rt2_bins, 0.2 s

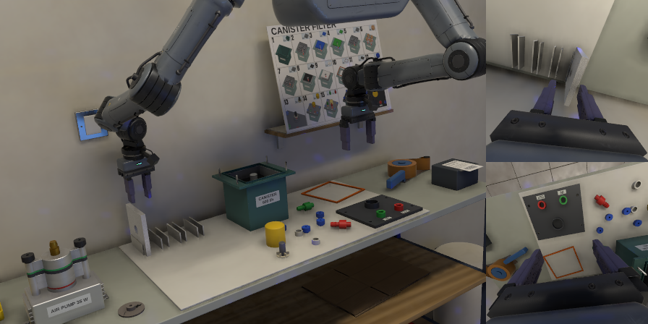R 196 -230 238, 0 0 -100, 0 100 0, 94. L 421 429 175, 9 0 -100, -10 99 -1, 42. Base. Camera -977 864 651, 84 -48 -27, -52 -85 -9

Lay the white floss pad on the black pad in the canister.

0 128 128 128 128 128 128 0 135 141 127 129 140 114 141 128 128 128
